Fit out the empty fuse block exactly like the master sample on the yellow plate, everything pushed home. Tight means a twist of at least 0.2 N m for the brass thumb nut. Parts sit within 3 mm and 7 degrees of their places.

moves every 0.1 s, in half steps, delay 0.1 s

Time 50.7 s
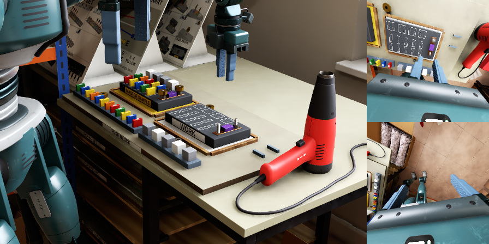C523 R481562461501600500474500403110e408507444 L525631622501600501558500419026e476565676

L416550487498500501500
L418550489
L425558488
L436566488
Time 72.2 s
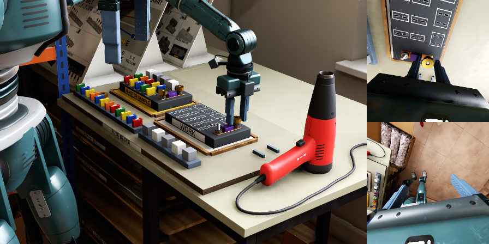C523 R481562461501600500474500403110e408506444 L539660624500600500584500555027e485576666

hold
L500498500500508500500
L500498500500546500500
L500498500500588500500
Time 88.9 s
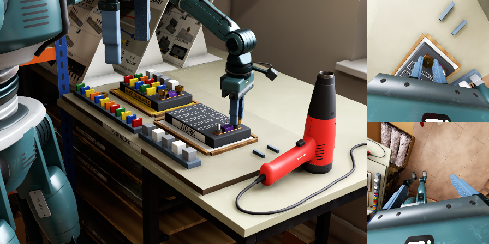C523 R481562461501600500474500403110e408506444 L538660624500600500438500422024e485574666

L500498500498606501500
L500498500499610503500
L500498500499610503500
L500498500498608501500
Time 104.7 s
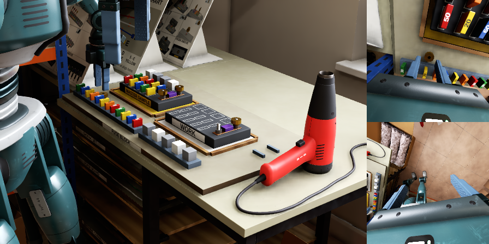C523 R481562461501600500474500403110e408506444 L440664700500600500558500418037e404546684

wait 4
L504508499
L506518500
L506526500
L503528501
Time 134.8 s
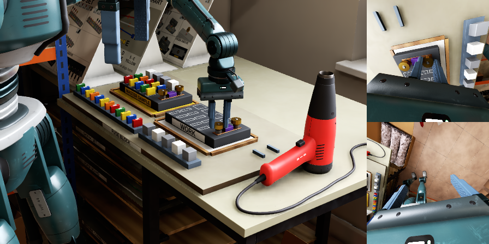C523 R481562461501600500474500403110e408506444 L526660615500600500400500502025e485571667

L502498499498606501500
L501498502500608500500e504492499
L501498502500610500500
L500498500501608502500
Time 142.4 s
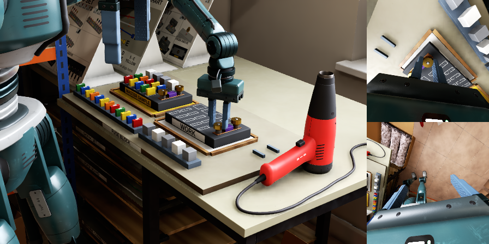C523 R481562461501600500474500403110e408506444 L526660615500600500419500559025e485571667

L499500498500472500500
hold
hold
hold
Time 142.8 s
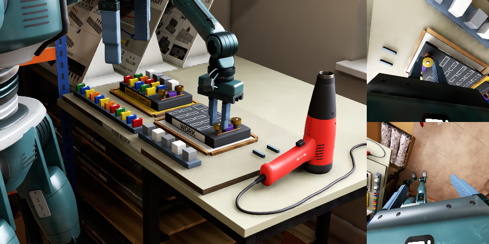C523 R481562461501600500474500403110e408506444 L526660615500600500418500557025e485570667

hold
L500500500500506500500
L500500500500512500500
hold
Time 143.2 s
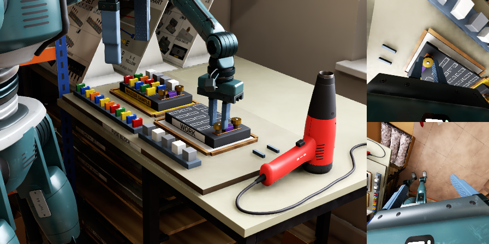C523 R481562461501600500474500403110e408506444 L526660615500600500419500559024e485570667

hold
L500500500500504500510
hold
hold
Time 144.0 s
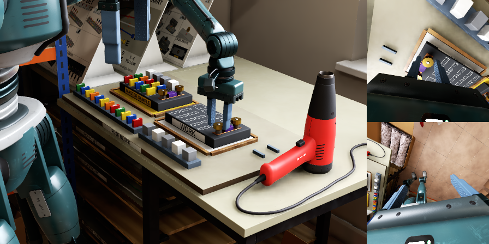C523 R481562461501600500474500403110e408506444 L526660615500600500417500556034e485570667

L500502500500402500500
L500500500500398500500
L498500501502398499500
L500500500502400499500
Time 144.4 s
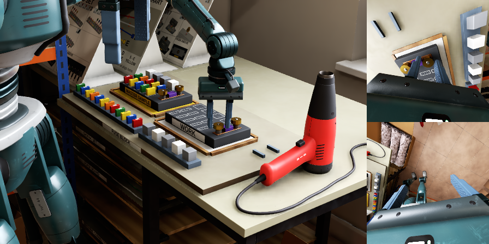C523 R481562461501600500474500403110e408506444 L526660615500600500401500485034e485572667

L500500500502400499500e500500500
L500500500502400499500
L499500498500400500500
L500500500500398500500
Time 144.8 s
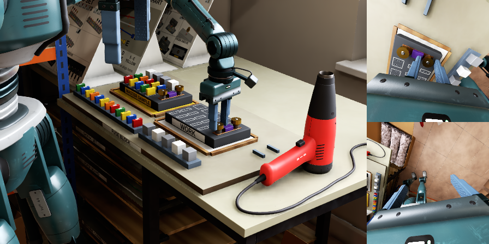C523 R481562461501600500474500403110e408506444 L526660615500600500439500421034e484573667

L500500500502400499500
L500498500502406499500e500500500
L500486500499442498500
L498470501
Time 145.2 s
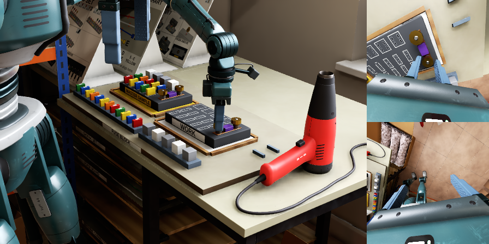C523 R481562461501600500474500403110e408506444 L526658615500600500508500400034e483573668

L494444500500498500500
L483426500501498502500
L466432500501490502500
L451452500500482500500
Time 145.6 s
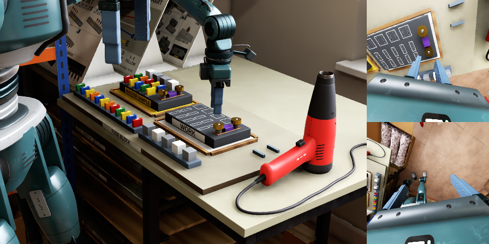C523 R481562461501600500474500403110e408506444 L522645615500600500513500401034e480568672

L437472499502474499500
L427486500502468499500
L421498501500464500500
L421502501500464500500
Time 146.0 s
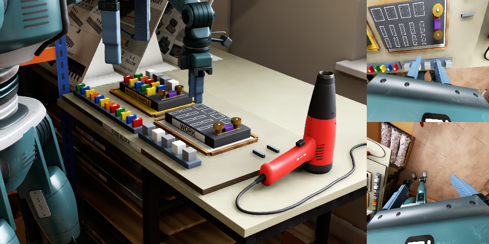C523 R481562461501600500474500403110e408506444 L509641615501600501532500405034e474566676

L429510500501464502500
L442520499501468502500
L446540499500478500500
L449556501500488500500
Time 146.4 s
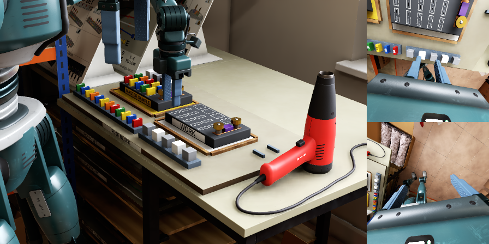C523 R481562461501600500474500403110e408506444 L493646615500600501556501417034e468566680

L464562501
L483558500e513514491
L494542500
L500524500
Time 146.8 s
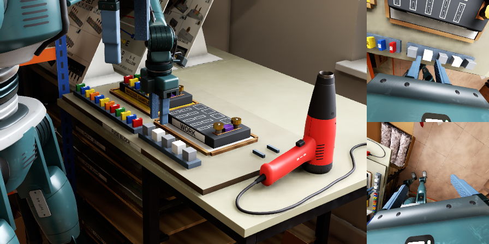C523 R481562461501600500474500403110e408506444 L488657615500600501558501418034e469569679

L500512500
hold
hold
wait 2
L498510501
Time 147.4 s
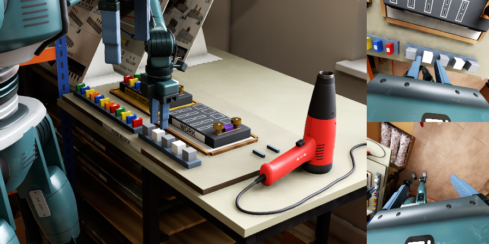C523 R481562461501600500474500403110e408506444 L488659615500600501557501418034e470570678

L498520501
L498528501
L500530500
L501524502
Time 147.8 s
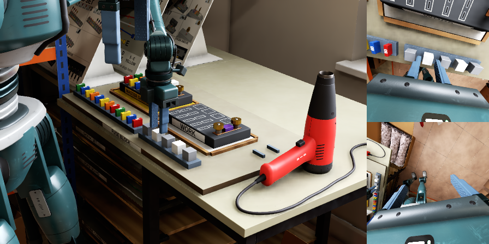C523 R481562461501600500474500403110e408506444 L487663615500600501557501418034e471572678

L500514500
L500506500
hold
hold
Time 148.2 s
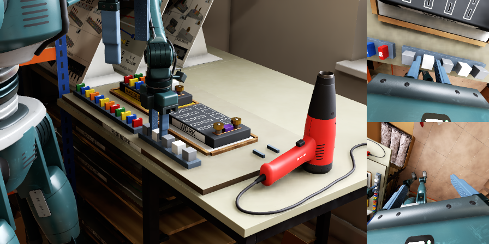C523 R481562461501600500474500403110e408506444 L487667615500600501557501418034e471574677

L500500500500500500466
hold
hold
hold
hold
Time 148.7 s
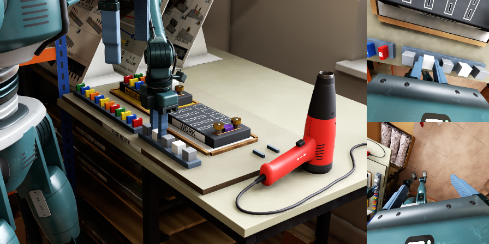C523 R481562461501600500474500403110e408506444 L487667615500600501557501418025e471574677

hold
L500484500
L501466502
L509442512
L518426530
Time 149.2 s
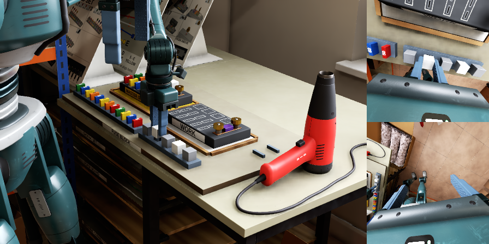C523 R481562461501600500474500403110e408506444 L487663616500600501557501418025e470572678

L534436554
L546458574498498501500
L552480585
L556494590
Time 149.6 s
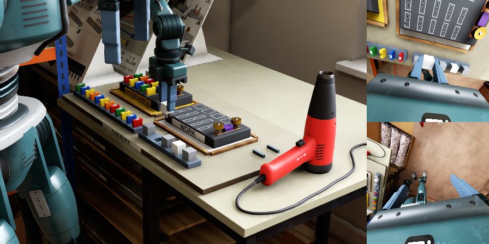C523 R481562461501600500474500403110e408506444 L494650627500600500558500418025e460563684

L557500592
L556502594
L554502591
L551506583
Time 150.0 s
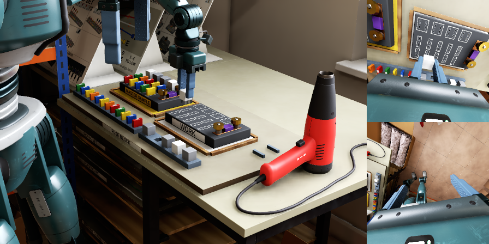C523 R481562461501600500474500403110e408506444 L508649650500600500558500419025e454559686

L539522562
L524538540
L512536519
L502526506
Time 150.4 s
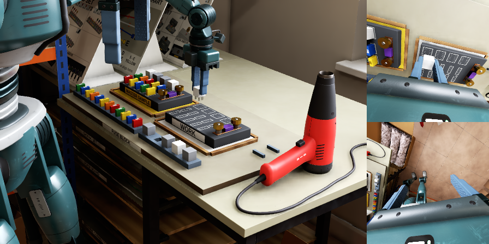C523 R481562461501600500474500403110e408506444 L516655662500600500558500419025e457561685

hold
L499502498
hold
hold
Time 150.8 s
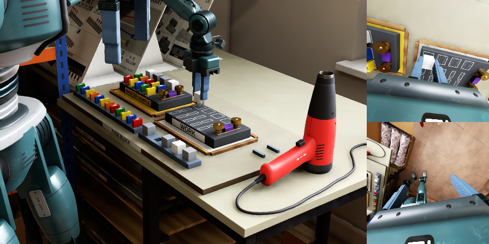C523 R481562461501600500474500403110e408506444 L516657662500600501558500418025e458561685

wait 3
L500502500
L501506502
L501510502500502500500
L500512500
L500512500
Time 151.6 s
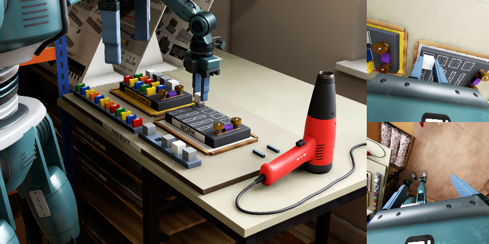C523 R481562461501600500474500403110e408506444 L516658662500600500557500418025e458562685

L500512500
L501516502
L501518502
L501518502
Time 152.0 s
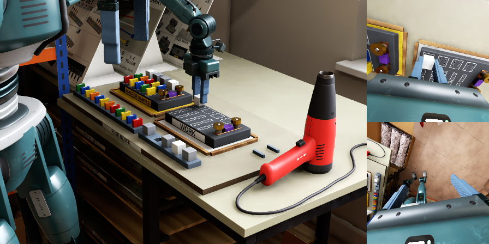C523 R481562461501600500474500403110e408506444 L515660662500600500558500418025e459562684

L501520502
L501522502
hold
L501512502
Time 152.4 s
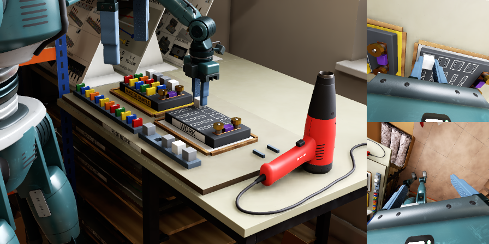C523 R481562461501600500474500403110e408506444 L515661662500600500558500418025e460563684

L501506502
L501504502
L503500501
hold
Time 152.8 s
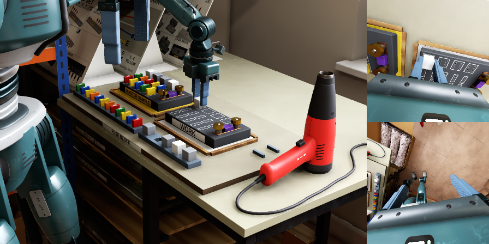C523 R481562461501600500474500403110e408506444 L515661662500600500558500418025e460563684

hold
L503500501500500500510
L503500501500500500505
hold
hold
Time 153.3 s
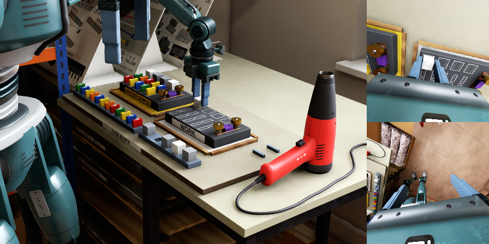C523 R481562461501600500474500403110e408506444 L516661662500600500558500418030e460563684

L500492500
L500478500
L494458496500500500503
L489436487
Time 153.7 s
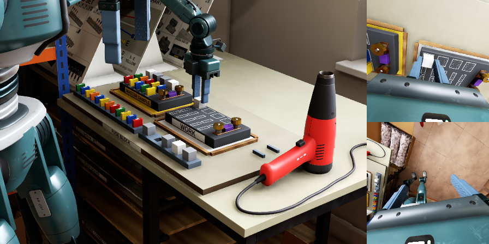C523 R481562461501600500474500403110e408506444 L516658662500600500557500418030e459562685

L471440468
L446466444
L431490428e479494506
L426500424e486498503
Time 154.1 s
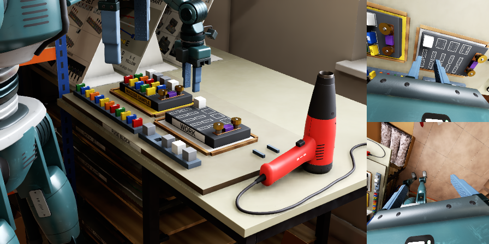C523 R481562461501600500474500403110e408507444 L505648651501600500557500418033e451557687

L426500424e494500502
L426500426e504502499
L428506425e516510496
L432514430
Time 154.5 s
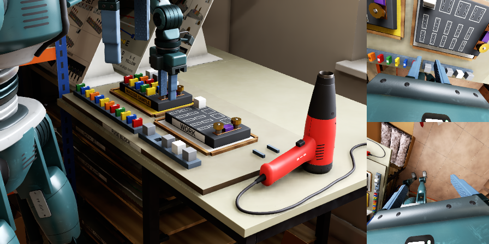C523 R481562461501600500474500403110e408506444 L489648634501600501557500418033e451558687

L445528442
L468544467
L485546484
L494534496
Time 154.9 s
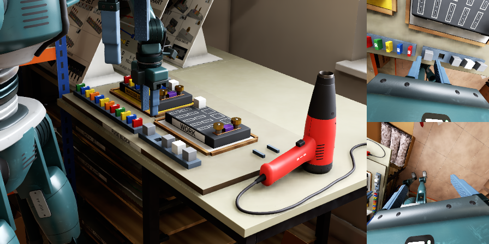C523 R481562461501600500474500403110e408507444 L481657625500600500558500418033e458564685

L497518499
hold
hold
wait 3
L502510499
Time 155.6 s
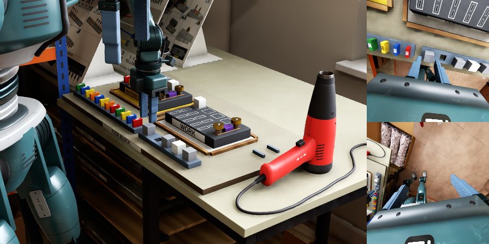C523 R481562461501600500474500403110e408507444 L480659625500600500558500418033e459565684

L504520499
L504528499
L502530499
L500524500
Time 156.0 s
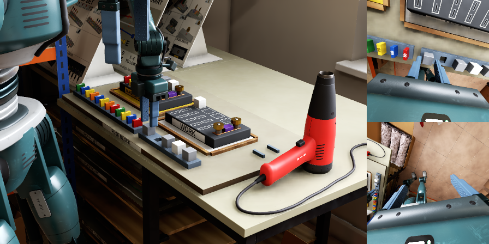C523 R481562461501600500474500403110e408507444 L481664625500600500558500418033e462568683

L500514500
hold
L498502501
L499500503500500500467
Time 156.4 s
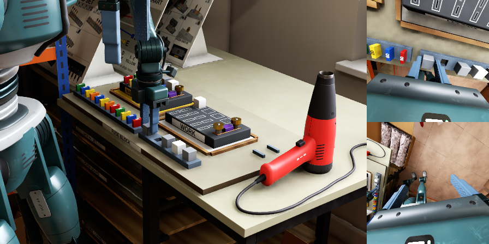C523 R481562461501600500474500403110e408507444 L481666625500600500558500418033e462569683

L500500500
hold
hold
hold
